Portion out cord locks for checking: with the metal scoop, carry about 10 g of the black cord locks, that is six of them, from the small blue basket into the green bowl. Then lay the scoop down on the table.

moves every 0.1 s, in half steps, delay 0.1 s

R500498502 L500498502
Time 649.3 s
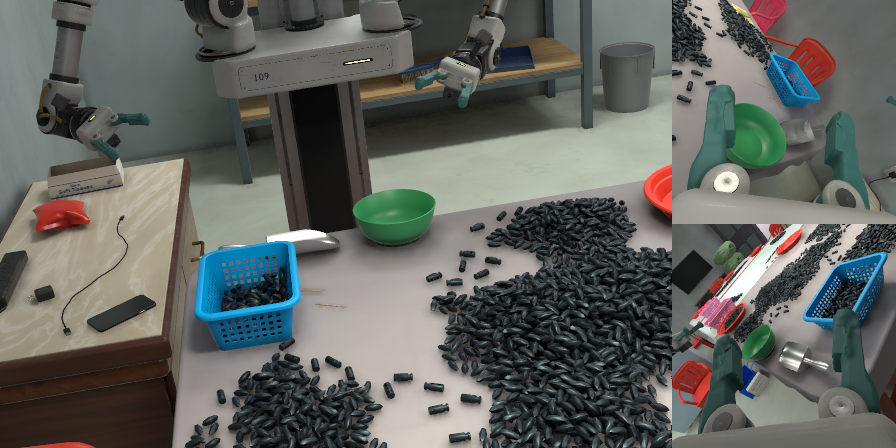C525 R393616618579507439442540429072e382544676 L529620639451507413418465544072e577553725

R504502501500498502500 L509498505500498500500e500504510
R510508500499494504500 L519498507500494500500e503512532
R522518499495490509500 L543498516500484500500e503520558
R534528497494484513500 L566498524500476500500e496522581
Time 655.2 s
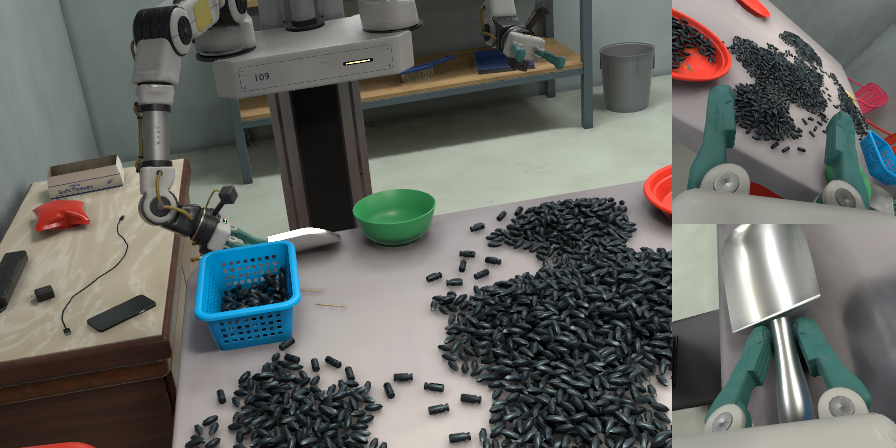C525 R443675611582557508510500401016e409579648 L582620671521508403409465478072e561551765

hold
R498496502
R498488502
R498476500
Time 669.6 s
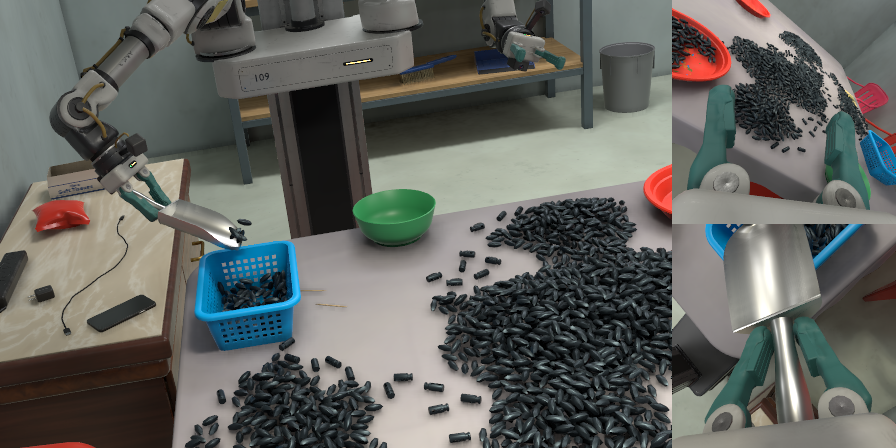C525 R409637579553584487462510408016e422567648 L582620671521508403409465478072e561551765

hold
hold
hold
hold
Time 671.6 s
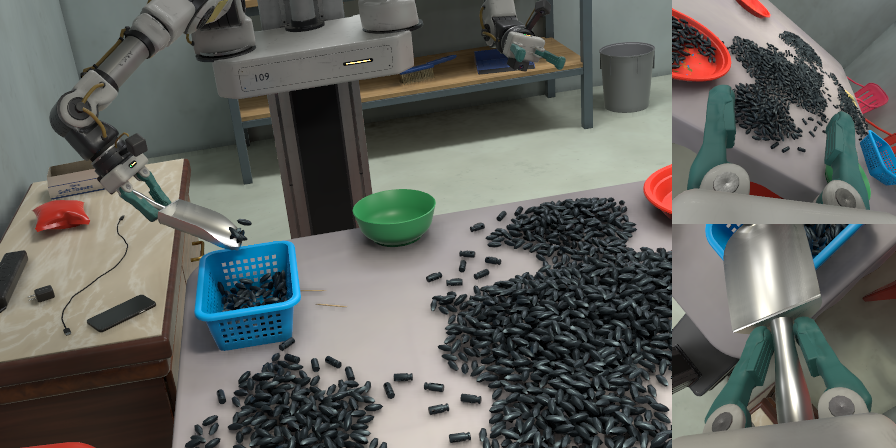C525 R409637579553584487462510408016e422567648 L582620671521508403409465478072e561551765

hold
hold
hold
hold
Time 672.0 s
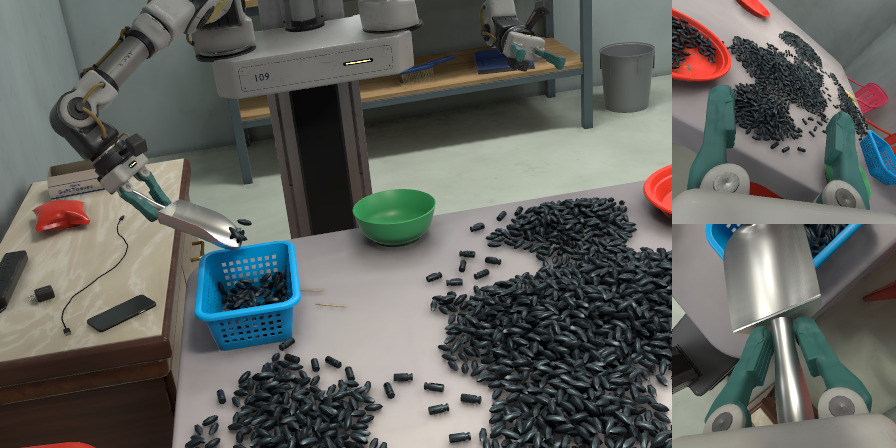C525 R409637579553584487462510408016e422567648 L582620671521508403409465478072e561551765

hold
hold
hold
hold
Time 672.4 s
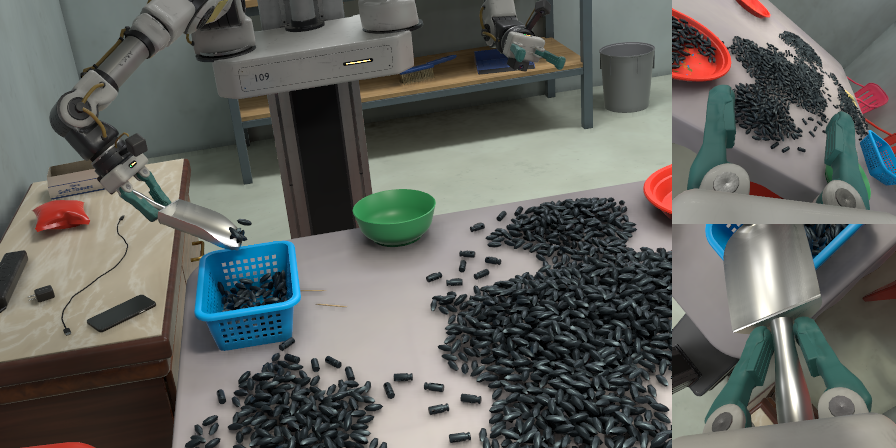C525 R409637579553584487462510408016e422567648 L582620671521508403409465478072e561551765

hold
hold
hold
hold
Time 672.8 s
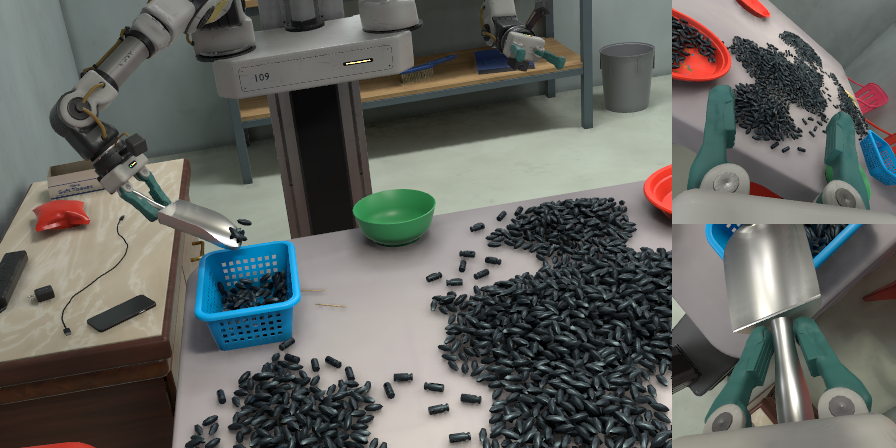C525 R409637579553584487462510408016e422567648 L582620671521508403409465478072e561551765

hold
hold
hold
hold
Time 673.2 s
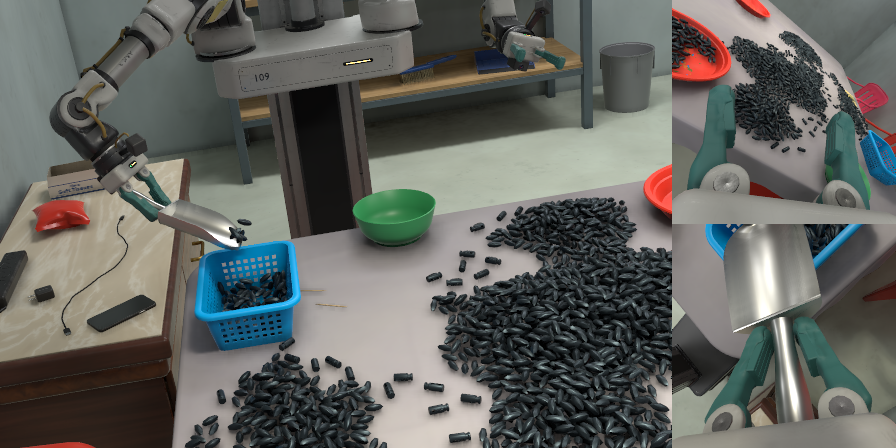C525 R409637579553584487462510408016e422567648 L582620671521508403409465478072e561551765

hold
hold
hold
hold
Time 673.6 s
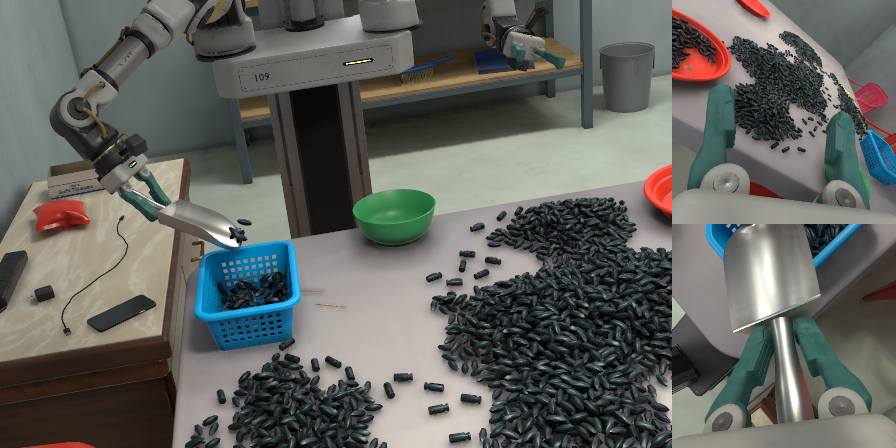C525 R409637579553584487462510408016e422567648 L582620671521508403409465478072e561551765

hold
hold
hold
hold
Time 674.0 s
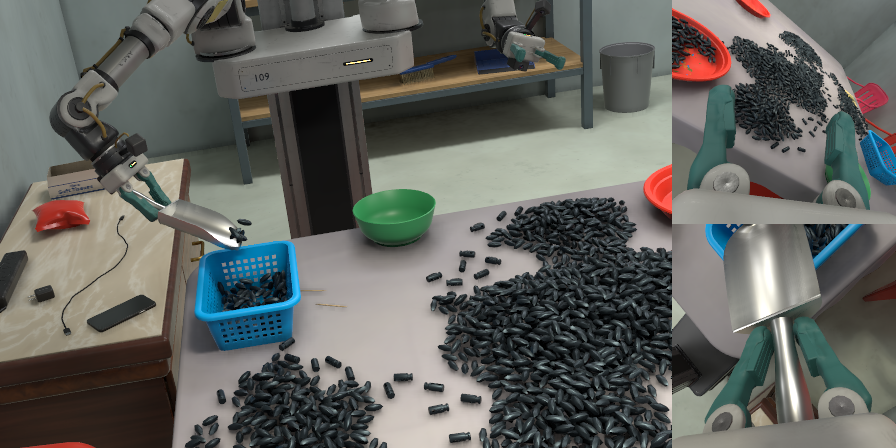C525 R409637579553584487462510408016e422567648 L582620671521508403409465478072e561551765

hold
hold
hold
hold
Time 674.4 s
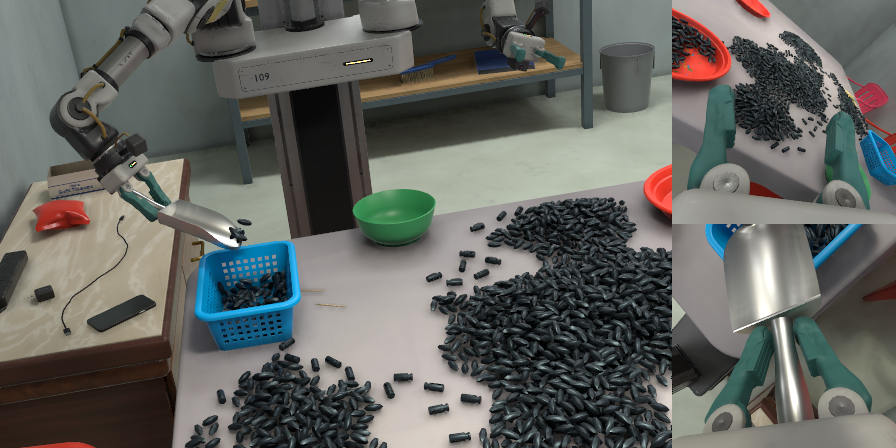C525 R409637579553584487462510408016e422567648 L582620671521508403409465478072e561551765

hold
hold
hold
hold
